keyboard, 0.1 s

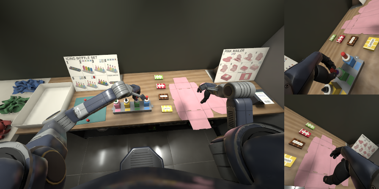R 369 494 333, 0 100 0, 18 0 98, 68, tips 15 5 124, 24 88 125, 7 88 125, -10 41 66, -22 39 59. L -41 553 364, 0 100 0, -39 0 -92, 9, tips 15 -34 125, 24 -56 126, 6 -60 125, -11 -43 56, -22 -41 51. Base. Camera 710, 0 82 57, 100 0 0

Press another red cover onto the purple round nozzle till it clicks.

R> x1 L> f1 x9
